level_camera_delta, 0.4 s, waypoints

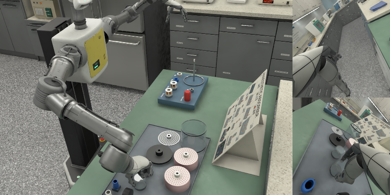R -86 905 766, 0 100 0, 74 0 67, 27, tips 14 20 134, 17 80 135, 7 47 77, -11 44 69. L 153 679 1889, -1 100 0, -100 -1 -5, 104, tips 9 10 133, 25 -112 135, 7 -113 135, -11 -113 131. Base. Camera 954, -4 56 83, 100 7 0

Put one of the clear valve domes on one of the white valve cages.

R501469504500492500485t501512498i501488498m500500496r500500496 L500500500 B500500500
